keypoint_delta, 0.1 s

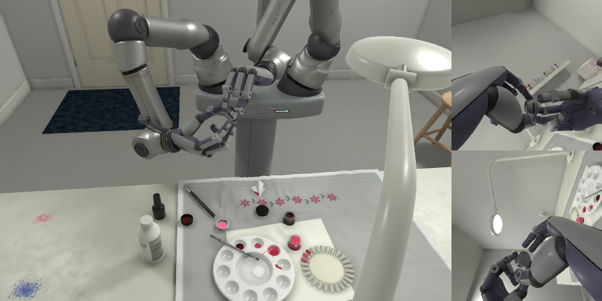R 0 401 659, 76 -62 20, 39 19 -90, 46, tips 16 20 136, 25 83 138, 5 82 138, -11 30 89. L 19 386 666, -32 57 -76, 36 81 46, 5, tips 17 -29 137, 24 -71 138, 5 -32 79, -11 -28 70. Camera 1372, 1 60 80, 100 -1 0

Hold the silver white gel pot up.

R500500500t500500500i500500500m500500500r500501500 L496504500498495497502504501t502487497i499513496m500500500r500500500
